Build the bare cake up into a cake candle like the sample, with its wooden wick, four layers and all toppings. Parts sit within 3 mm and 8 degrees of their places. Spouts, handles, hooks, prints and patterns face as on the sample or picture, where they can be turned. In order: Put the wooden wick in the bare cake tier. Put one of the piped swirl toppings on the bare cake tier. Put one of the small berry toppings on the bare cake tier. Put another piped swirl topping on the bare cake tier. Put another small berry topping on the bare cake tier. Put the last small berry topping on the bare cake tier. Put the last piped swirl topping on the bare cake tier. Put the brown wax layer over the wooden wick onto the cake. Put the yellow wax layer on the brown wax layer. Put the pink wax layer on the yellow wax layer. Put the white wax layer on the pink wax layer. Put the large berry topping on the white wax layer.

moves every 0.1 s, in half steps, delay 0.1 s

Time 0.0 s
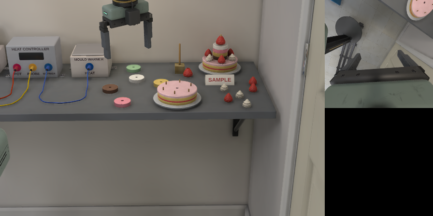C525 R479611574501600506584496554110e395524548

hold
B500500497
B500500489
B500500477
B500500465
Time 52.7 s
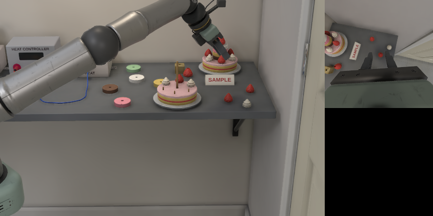C525 R551642645555582519532500405037e461603566

R507598498499488502500
R501590498500494503500
R500576500500496503500
R502552501500496500500
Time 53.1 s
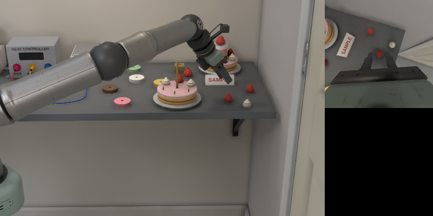C525 R553664645551583523541500409037e467614561

R500526500
hold
hold
R501500498
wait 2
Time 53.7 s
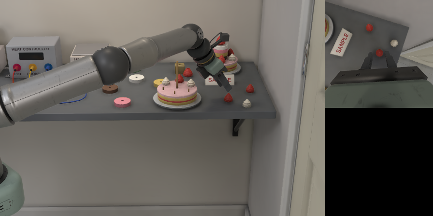C525 R553668645551583523541500409037e467615560

hold
R510522504
R519544506
R517552507
R513542506
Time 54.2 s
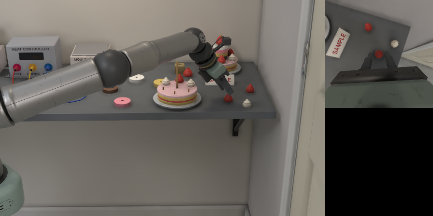C525 R555673646551583523541500409037e468619563

R507528504
R502514501
R500502500
hold
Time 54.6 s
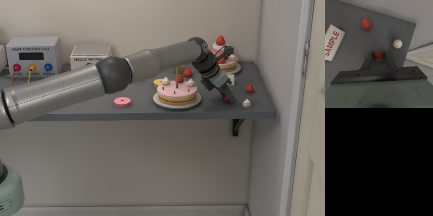C525 R557679646551583523541500409037e468623565

R500500500500500500497
R500500500500500500496
hold
R500500500500500500497
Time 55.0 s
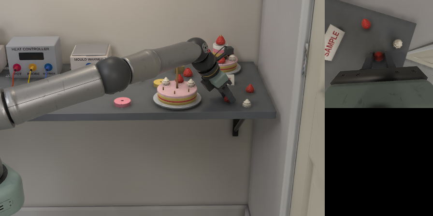C525 R557679646551583523541500409033e468623565

hold
R500500500500500500497
hold
R500500500500500500497
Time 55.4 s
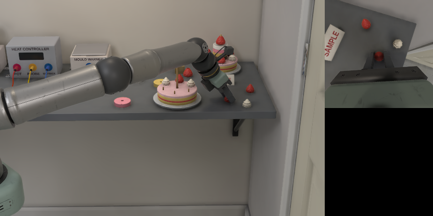C525 R557679646551583523541500409027e468623565

hold
hold
R498496499500500500496
R491476495500500500509
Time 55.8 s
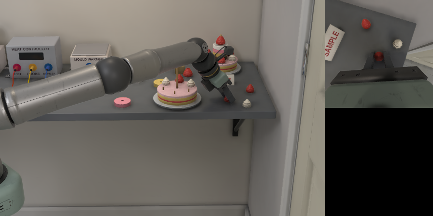C525 R557679646551583523541500409026e468623565

R478456489
R456448474
R437450463500498503500
R422452461500496503500
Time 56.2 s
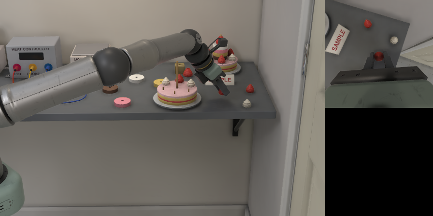C525 R548668641551583523542500409026e468610553

R416460466499496502500e485432426
R409468473500494500500
R407476479502494501500
R400484487500492503500
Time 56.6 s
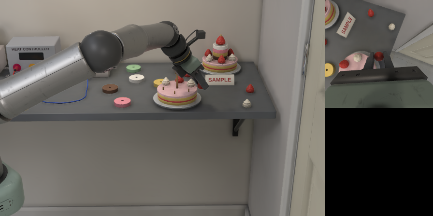C525 R531662635551582525545500411026e465599541

R400490492499490502500
R400492495499490502500e474460472
R402494499499492502500e477466480
R419500522502490501500
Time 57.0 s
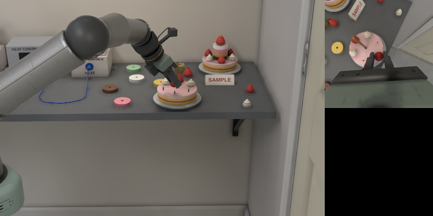C525 R506659634548583528551499414026e458586533

R445508547502490501500
R485514556499494502500
R517514550500496500500
R522510530
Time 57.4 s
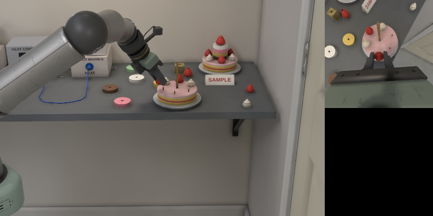C525 R502661644546583531556500417026e459588541

R511504512
hold
hold
hold
hold
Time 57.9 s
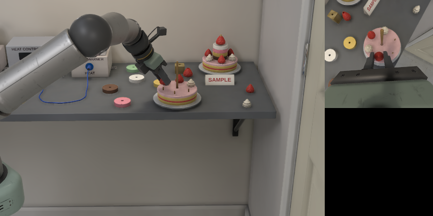C525 R503662646546583531556500417026e460589542

hold
R497512500
R496524499
R496528499
R498524499e509514502
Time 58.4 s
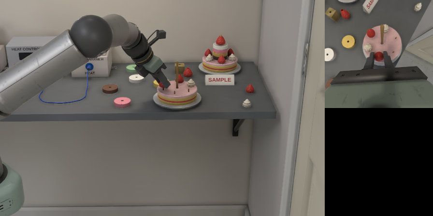C525 R502665645546583531556500417026e460590542

R500514500
hold
hold
R500502500499500502510
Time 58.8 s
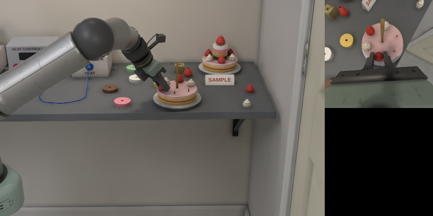C525 R502668645546583532556500417026e461592542

R500502500499500502507
hold
hold
R498488499
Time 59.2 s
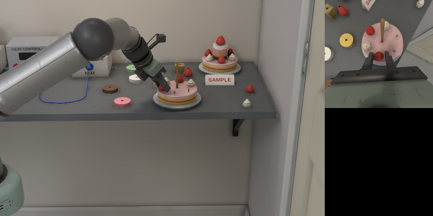C525 R502668645546583531556500417033e461592542

R497466497
R497436497500500497500
R503414500501500496500e479468487
R509400502504500495500e479470487
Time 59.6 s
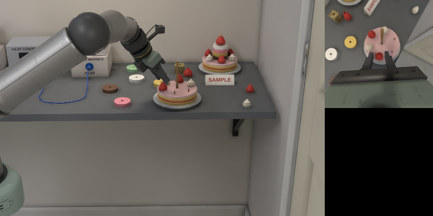C525 R502655645547582531556500417033e458586540

R519398503505500494500e480472490
R537416509506500490503e489484498
R568452517509500487500e505508510
R591492524510500485500e520528520
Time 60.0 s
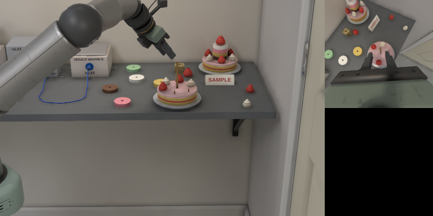C525 R511637647553577536556500417036e456583540

R595526525512500484500e528542522
R594544524510500482500e531550525
R594550524509500484500e530556529
R592550525510500485500e529560531
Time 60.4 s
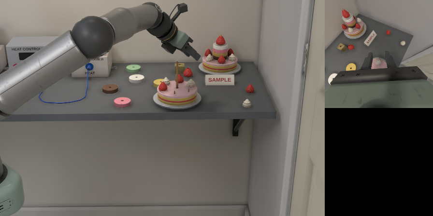C525 R532645652561568541556499417036e462594546

R592550522512500484500e528564532
R592550522512500484500e525568535
R592550525510500485500e521574543
R592550525510500485500
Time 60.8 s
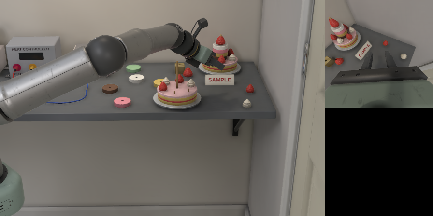C525 R550654657568558545556500417036e466605551

R592550525510500482500
R585546521509500484500
R572540521508500488500
R551526515506500490500
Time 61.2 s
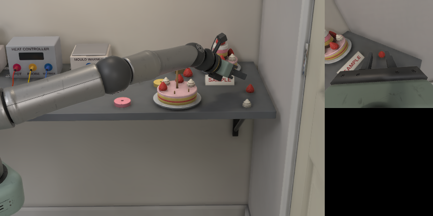C525 R571665662574547549555500417036e468627566

R523516507
R507504501
hold
hold
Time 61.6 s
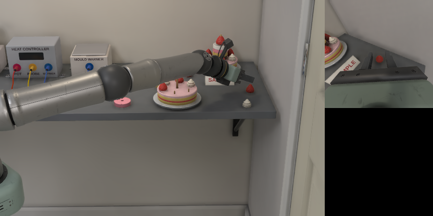C525 R574667663575544549555499417036e467631570

hold
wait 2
R507516504501496498500
R515532510503492497500
R515542513503492497500
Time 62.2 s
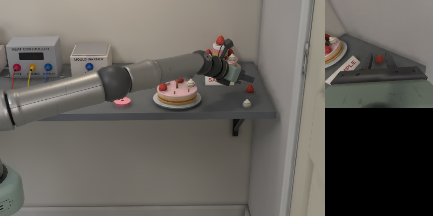C525 R575669663574543551557500418036e467635572

R513538509503492497500
R509532505503496497500
R506524502
R503512503
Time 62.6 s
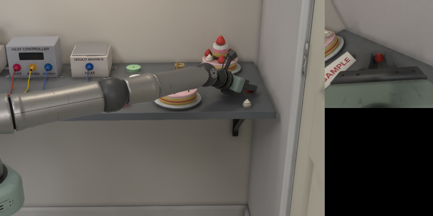C525 R578677665573541555560500420036e464644577

R502508501
hold
R500500500500500500497
R500500500500500500496
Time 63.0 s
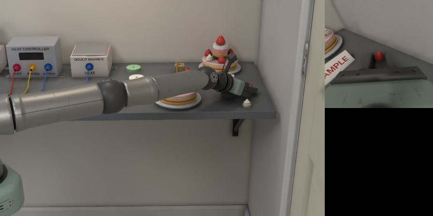C525 R578678666573541555560500420036e464645578

hold
R500500500500500500497
hold
R500500500500500500497
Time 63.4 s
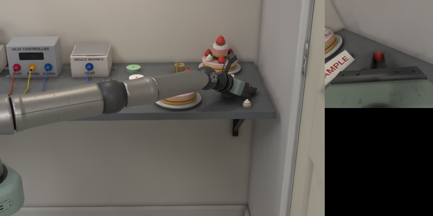C525 R578678666573541555560500420028e464645578

hold
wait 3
R495472496500500500496
R488442492500500500509
R479418484
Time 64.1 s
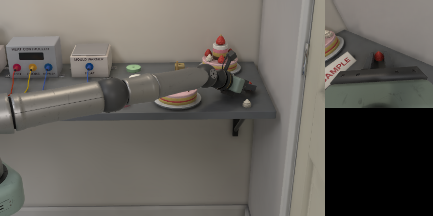C525 R577672665573540555560500420027e466638573

R471410482
R464404477499502502500
R456408474e503414436
R439422470502504501500e498416426
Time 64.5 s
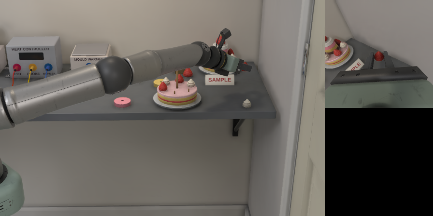C525 R569651660574541554559499420028e469618559

R425440464502506501500e492418421
R414462462500506500500e488428423
R408480459500506500500e487442427
R404490458500506500500
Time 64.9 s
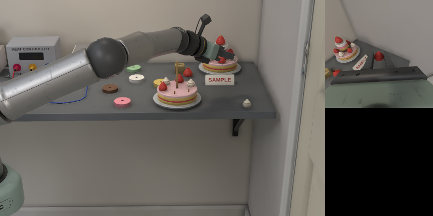C525 R551642651576540551555500417028e466602542

R402494457500506503500
R404500458500506503500
R407508461500506500500
R423536472500508500500
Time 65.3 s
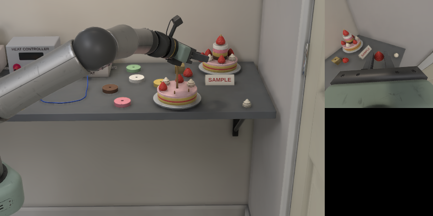C525 R529642642579540547551500414028e462592530

R444566485499508502500
R477578501e523546510
R502568510
R508542509
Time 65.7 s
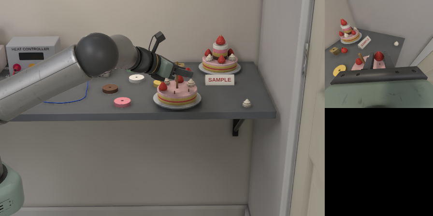C525 R523656641580541544548500412028e465600531

R503516505
R502502501500502500500
hold
hold
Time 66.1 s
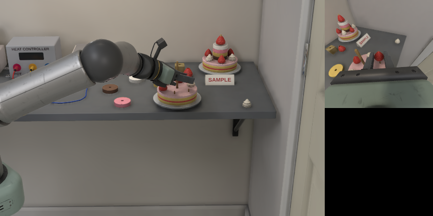C525 R523658641580541543548500412028e466601533

hold
hold
R501514498
R501526498
R501530498
